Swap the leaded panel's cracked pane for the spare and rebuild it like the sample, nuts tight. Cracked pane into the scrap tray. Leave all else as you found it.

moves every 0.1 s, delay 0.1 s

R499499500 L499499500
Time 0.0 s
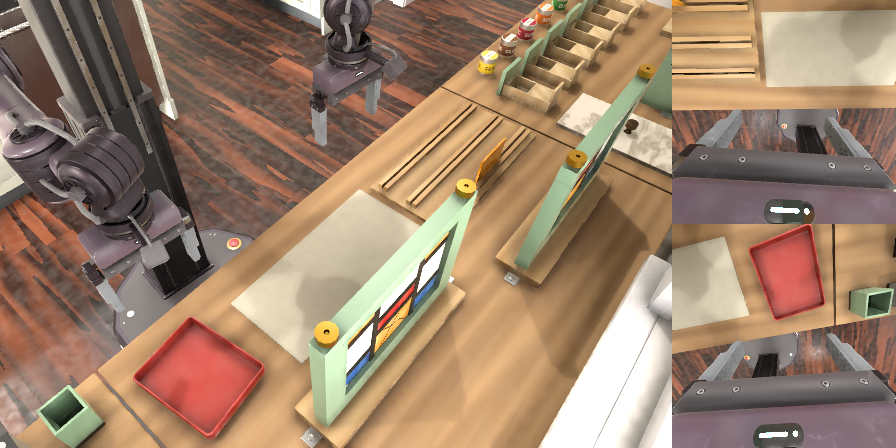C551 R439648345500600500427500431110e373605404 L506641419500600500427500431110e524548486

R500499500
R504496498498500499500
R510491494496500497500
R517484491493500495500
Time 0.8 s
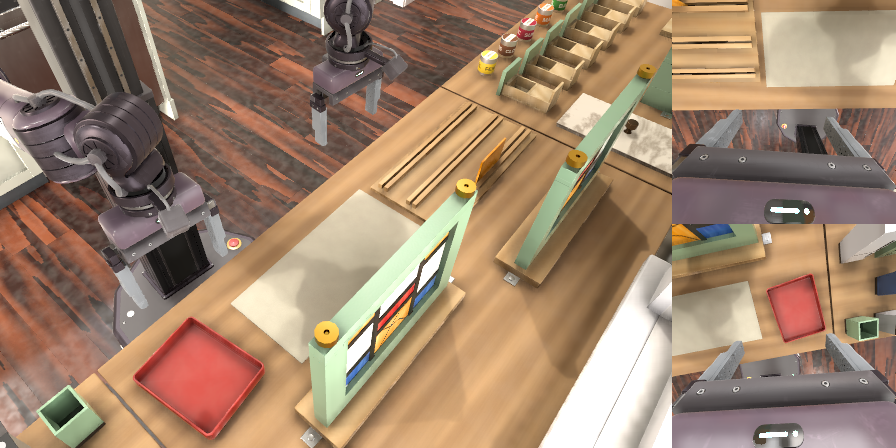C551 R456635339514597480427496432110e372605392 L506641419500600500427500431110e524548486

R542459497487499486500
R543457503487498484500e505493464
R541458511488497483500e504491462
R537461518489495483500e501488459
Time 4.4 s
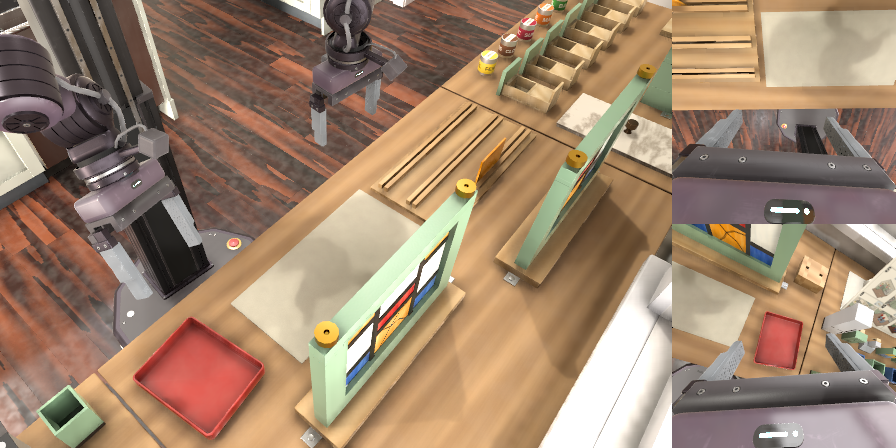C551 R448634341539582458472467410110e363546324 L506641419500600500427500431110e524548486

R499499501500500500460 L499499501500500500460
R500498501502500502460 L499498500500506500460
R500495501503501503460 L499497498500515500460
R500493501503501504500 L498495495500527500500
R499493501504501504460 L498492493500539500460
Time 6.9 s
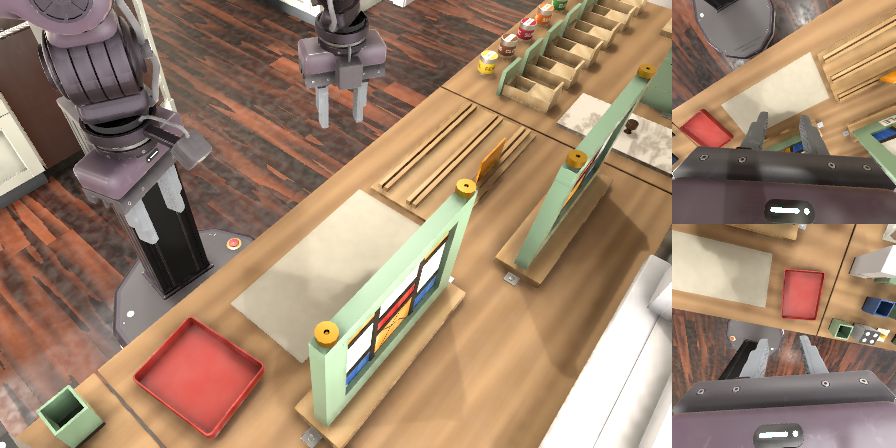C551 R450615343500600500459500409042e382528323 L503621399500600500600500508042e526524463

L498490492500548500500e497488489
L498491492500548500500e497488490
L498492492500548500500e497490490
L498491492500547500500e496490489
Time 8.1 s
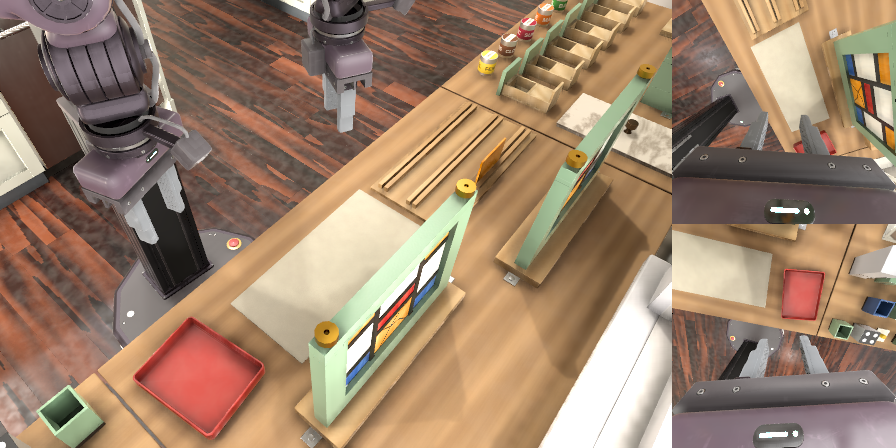C551 R450615343500600500459500409042e382528323 L502615392500600500535500406042e523515456

B508500502
B516500504
B523500506
B530500508
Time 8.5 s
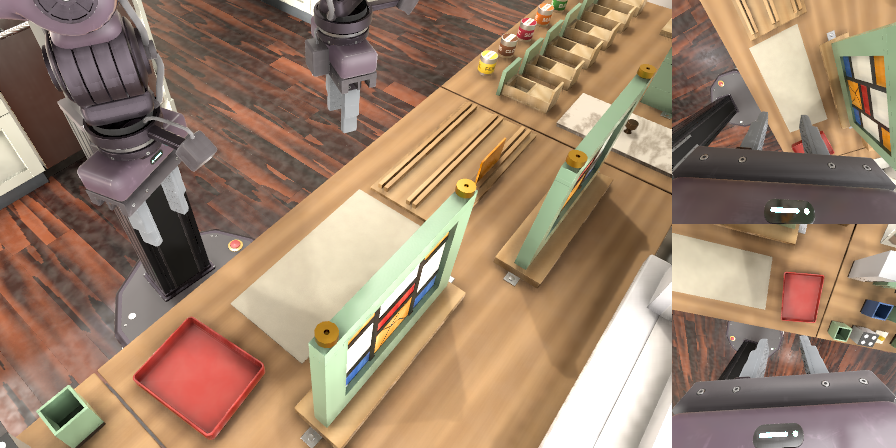C551 R454614341500600500460500408042e388528318 L505614390500600500536500407042e528515453

L501501499 B535500509
B539500510
B541500511
B543500511
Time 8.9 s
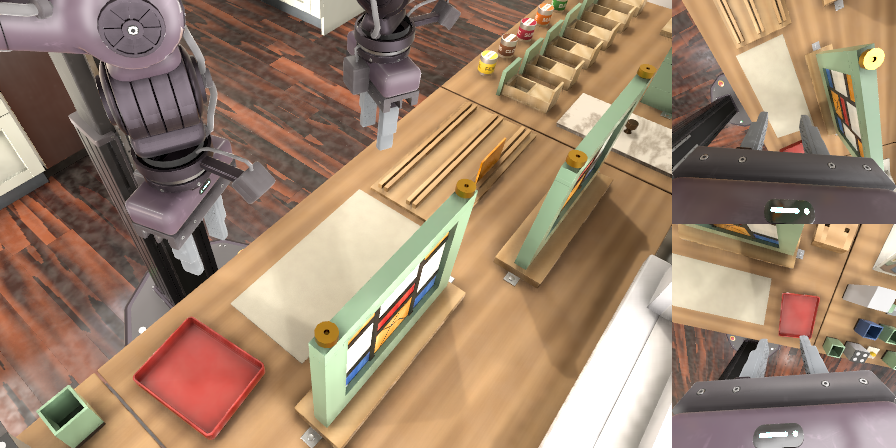C551 R469615330500600501463500407042e404528306 L519615381500600500539500408042e539515445

B543500511
B541500511
B538500510
B535500509
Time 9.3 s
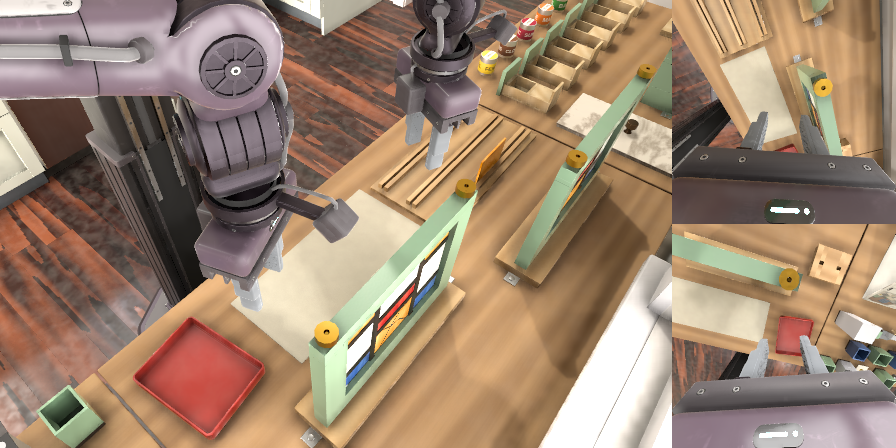C551 R486615319500600501466500406042e421528293 L534615372500600500542500409042e552515436

B530500508
B524500507
B516500504
B509500502
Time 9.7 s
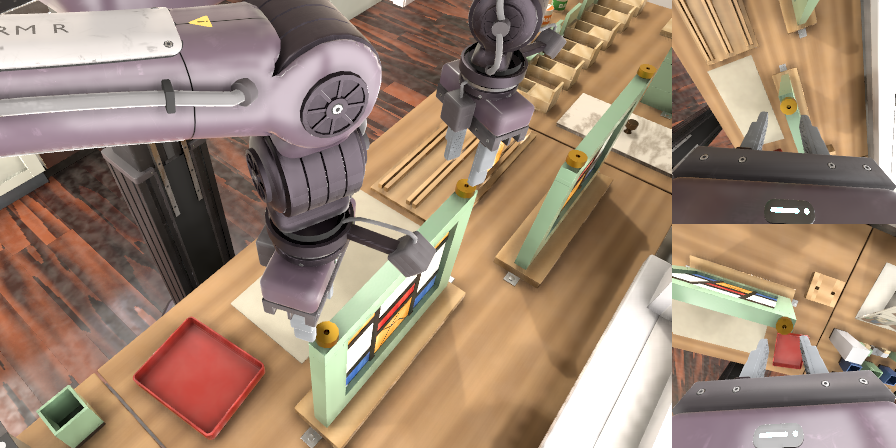C551 R498615312500600501468500405042e432528285 L545615366500600500544500410042e560515432

hold
hold
hold
hold
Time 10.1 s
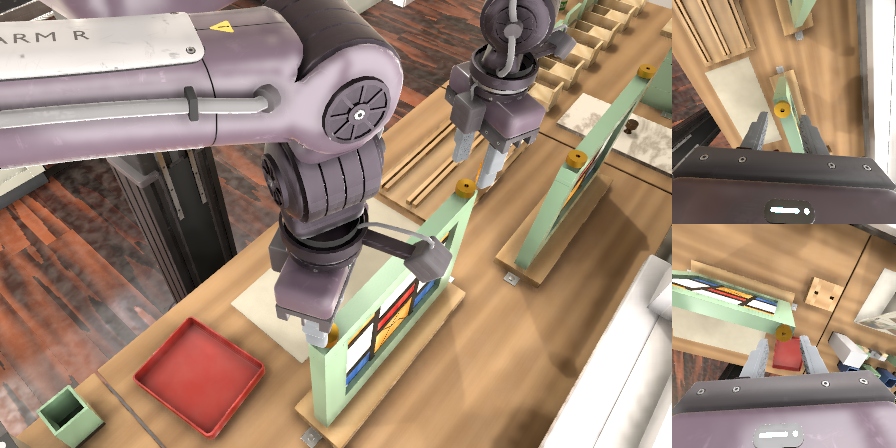C551 R498614312500600500468500405042e432528285 L545615366500600500544500410042e560515431

hold
R502505499 L501505500
R502510500e506499501 L501510501
R501516501e508497502 L500516502
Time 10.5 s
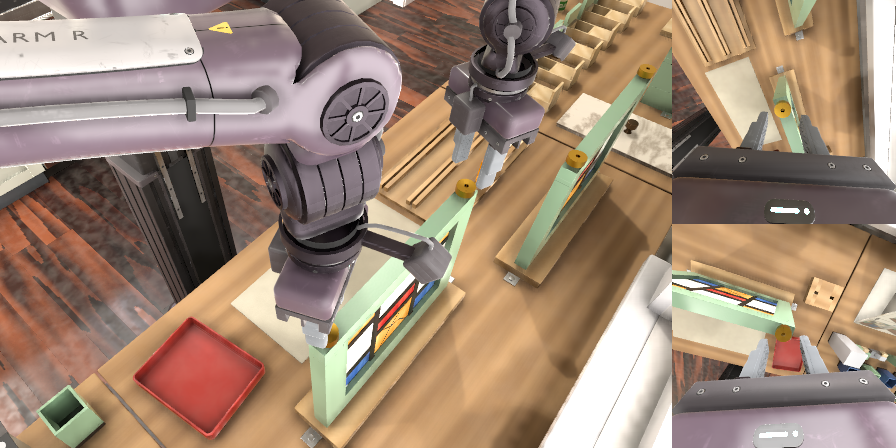C551 R499616311500600501468500405042e434528285 L545616365500600500544500410042e560516431

R500520501e509499503 L499520502
R499518501e507500502 L499518502
R499512500e506499502 L499512501
R499506500 L500505501
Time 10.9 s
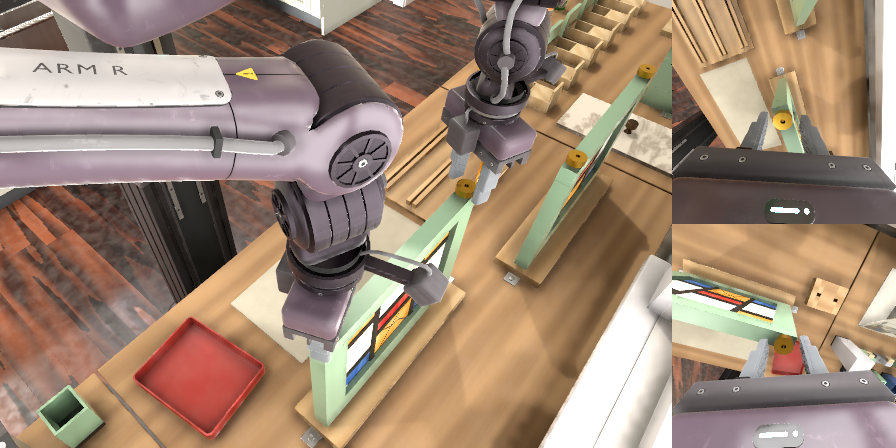C551 R499624311500600500468500405042e436527286 L546624366500600500544500410042e561520429

L499501501
hold
hold
hold
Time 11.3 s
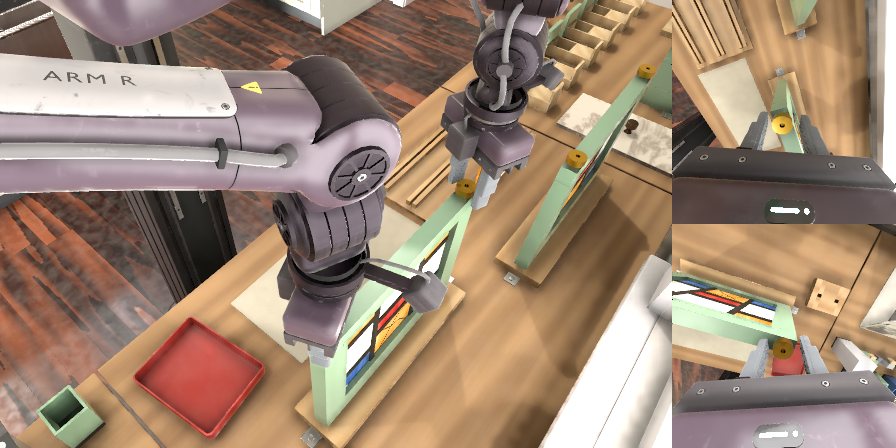C551 R499625311500600500468500405042e436527286 L546625366500600500544500410042e561520429

hold
L499499501
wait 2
R499499501500500500460 L499499501500499500460
R499499501500500500460 L499499501500499500460
R499499501500500500460 L499499501500500500460
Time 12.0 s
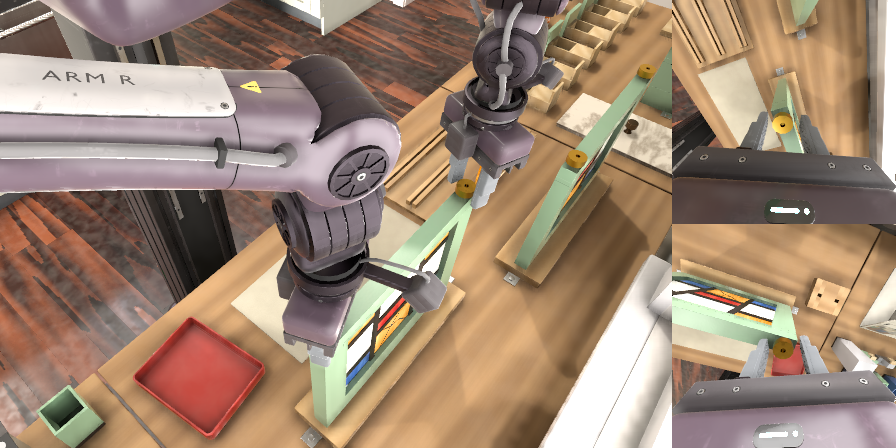C551 R499625311500600500468500405042e436527286 L546625366500600500545500411037e561520429

L499499501500500500463
hold
R499500501499500500473
hold
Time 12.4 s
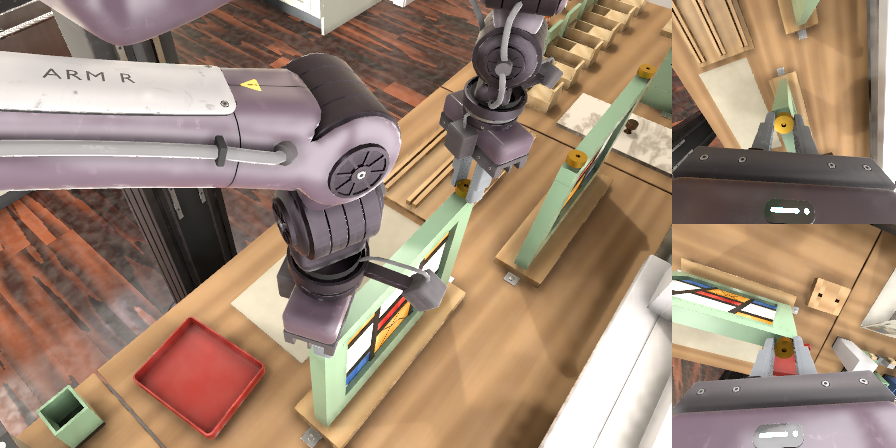C551 R499625311500600500468500405024e436527286 L545625366500600501545501411024e561520429

hold
R499500500500488500500 L499499500499488500500
R498500501500467500500 L499499500499466500500
R498499501500452500500e503490501 L498499500500450500500
R497499501500448500500 L498499500500445500500
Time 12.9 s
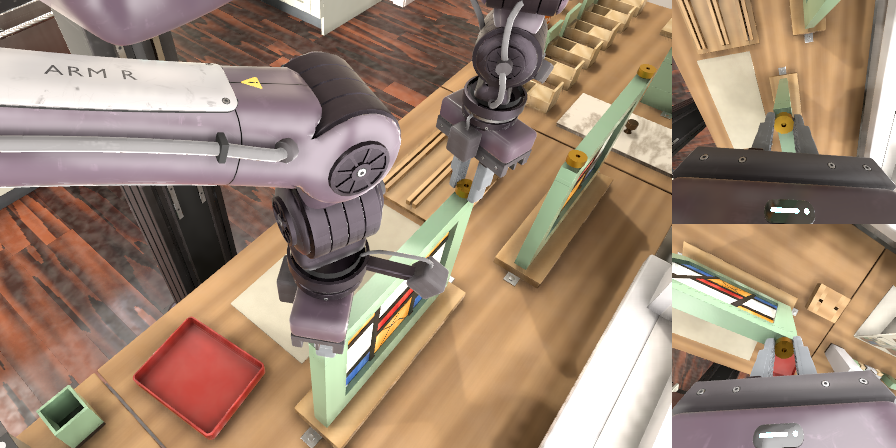C551 R499625312500600500501500400024e437525286 L545625366500600500572500431024e561523430

R497499501500447499500 L498499500500445500500
R497499500500447499500e506488504 L499499500500445499500
R497499500500448500500 L499499500500445499500e501507501
R498499499500448500500 L499499500500446500500
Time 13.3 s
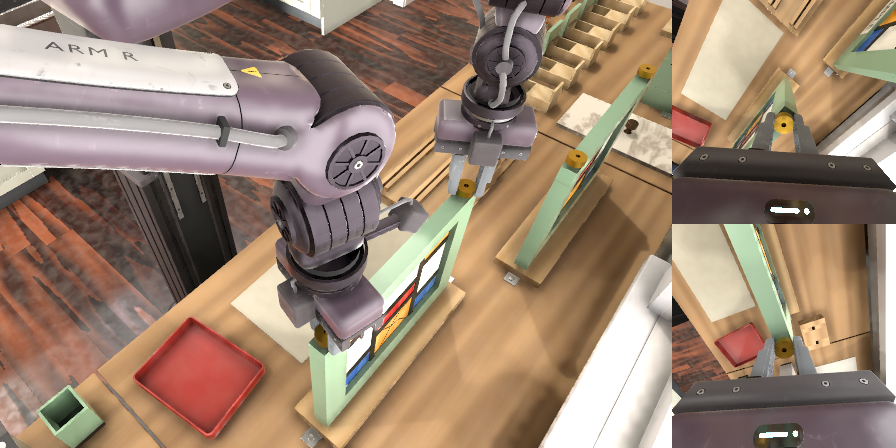C551 R499625312500600500572500431024e439520287 L545625366500600500600500508024e562528432

R498499499500448500500 L499499500500446500500
R498499499500448500500 L500499500500445500500e500503500
R499499498500448500500 L500499500500445500500e500497498
R499499498500447500500 L500499500500445500500
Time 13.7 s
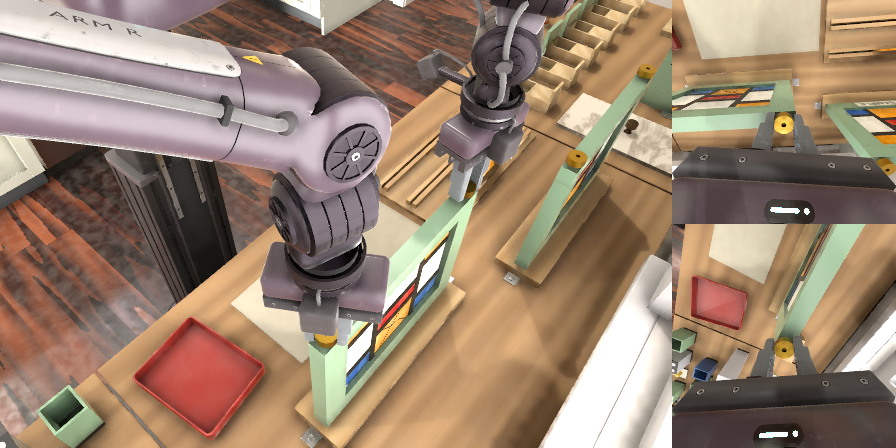C551 R499625312500600500600500503024e440515289 L545625366500600500561500579024e562529433

R500499498500447500500e503496502 L500499501500446500500e500499497
R500499498500448499500 L500499501500446500500
R501499499500448499500e502501501 L500499501501445500500e500500498
R501499499500448499500 L500499501501445500500e501496497
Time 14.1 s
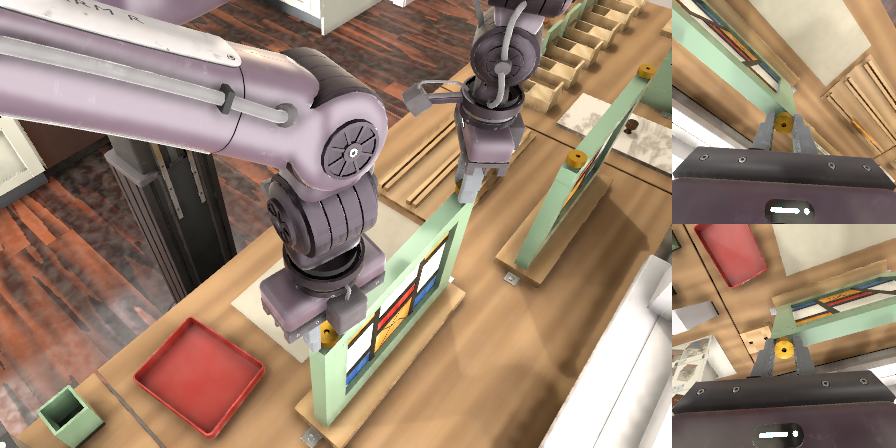C551 R498625312499600501567500574024e441514289 L545625366500600500482500598024e562530432

R501499499500448499500e501503500 L500499502500446500500
R502499500500448499500 L500499502500446500500e501501500
R502499500500448499500e501502500 L500499502501445500500e500497498
R502499501500448499500 L500499502500446500500
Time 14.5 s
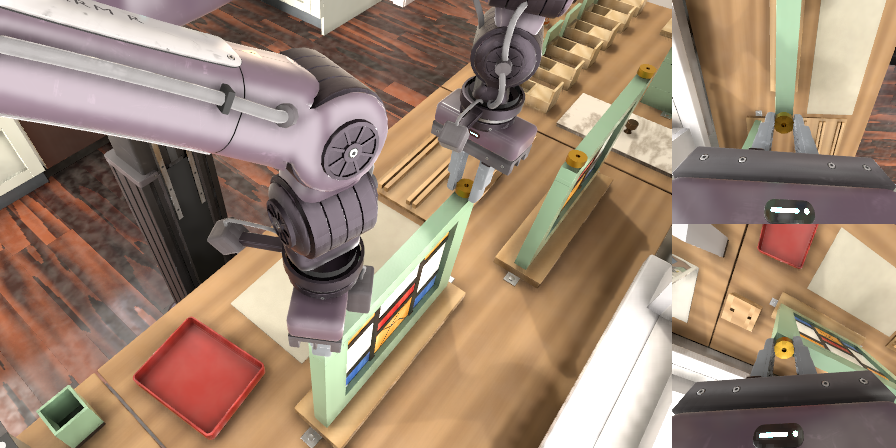C551 R498625312499600500494500600024e441513289 L545625366500600500415500552024e562529432

R502499501500448499500e500504499 L499499502500446500500e500499498
R502499502500447499500 L499499503500445500500e500497498
R502499502501447499500e500503499 L499499503500445501500
R501499502501448500500 L499499503500446501500
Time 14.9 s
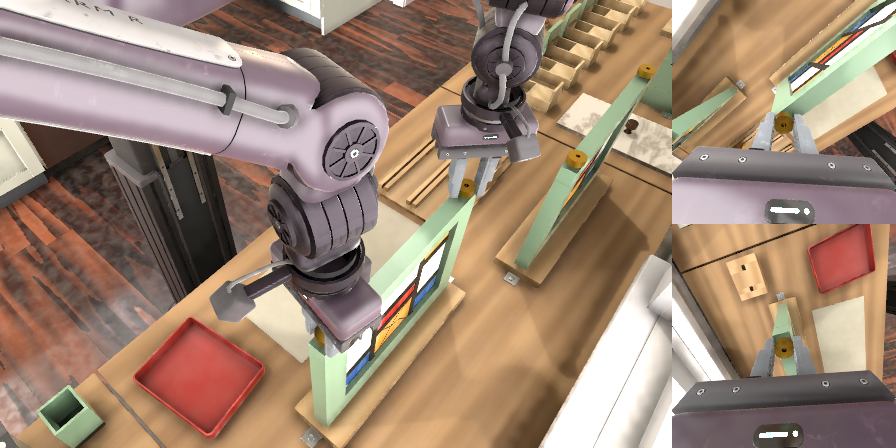C551 R498625311499600500431500572024e441513289 L545625366500600500402500482024e562529432

R501499503501448500500 L499499503500458500500
R501499503500448500500 L498499503500480500500
R500499503500460500500
R500499503501481500500
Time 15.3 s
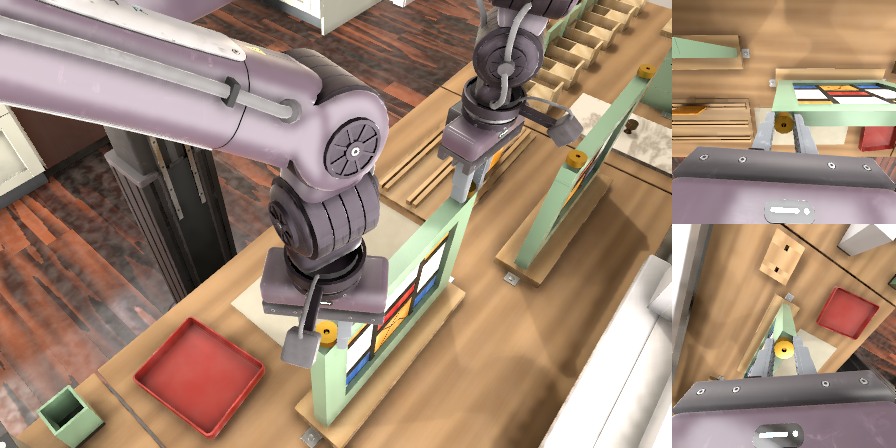C551 R499625311500600499400500501024e442511290 L545625366500600500429500430024e562532433

R499499503501495500500
hold
hold
R499499503500500500510 L498499502500501500510
hold
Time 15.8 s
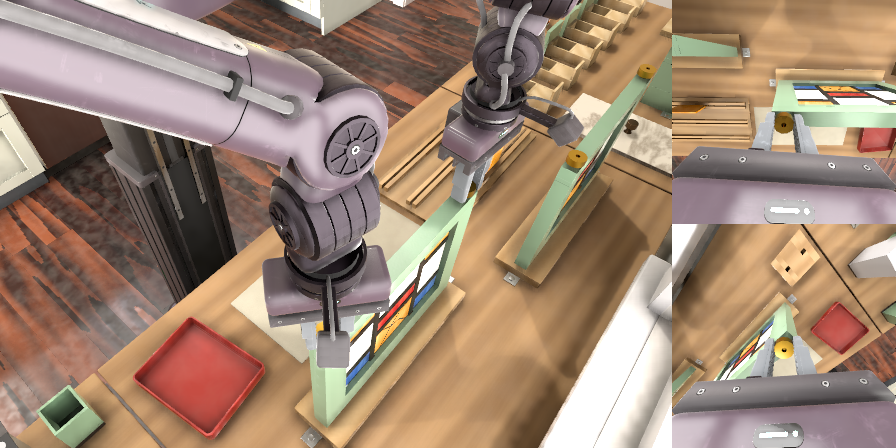C551 R499625311500600500401500484024e443509291 L545625366500600500429500430024e562532433

hold
hold
hold
hold
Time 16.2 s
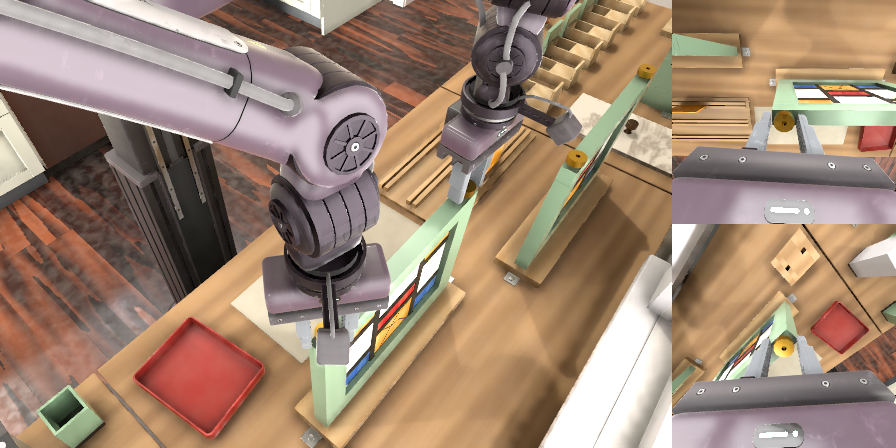C551 R498625312500600500401500484034e443510291 L545625366500600500428500430034e562532434

R500500500500513500500 L499500500500513500500
R499500500500535500500 L499500500500535500500e500492495
R498499500500550500500 L499499501500550500500
R498499501500554500500 L499498501500554500500
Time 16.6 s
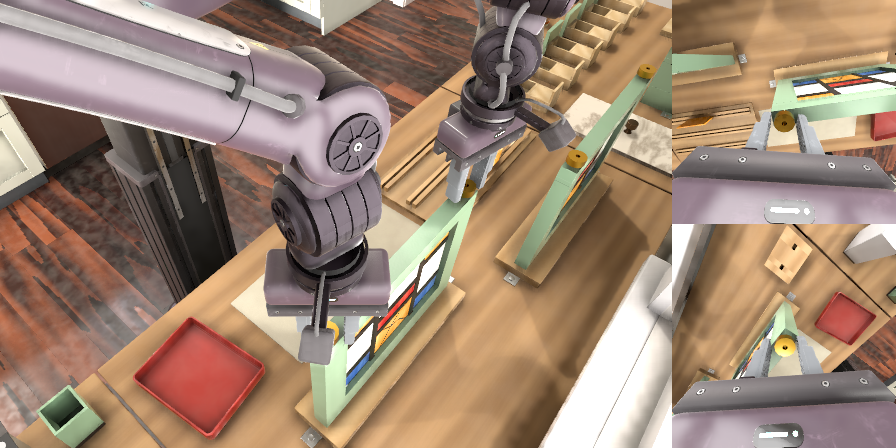C551 R499625312500600500402500519034e441513290 L545625366500600500409500459034e562529433

R499499501500555500500 L499499501500555500500e499491495
R499499501500555499500 L499499501500555500500
R499499501500555500500 L499499501500555500500
R499499500500555500500 L499500501500555500500e498488493
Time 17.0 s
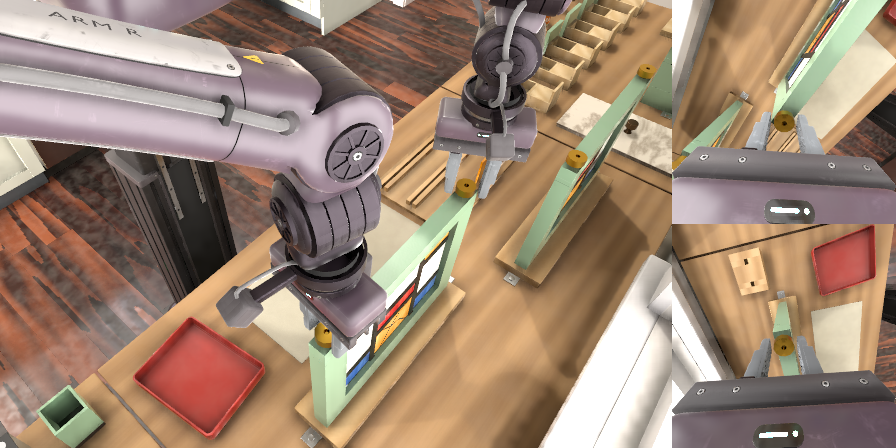C551 R499625312500600500449500586034e438519287 L545625366500600500409500541034e562526432

R500500500499555500500 L499499500500555500500
R499500501499555500500e500510499 L499499500500555500500
R499499501500555500500 L499499501500555500500
R499499501500555500500 L499499501500555500500
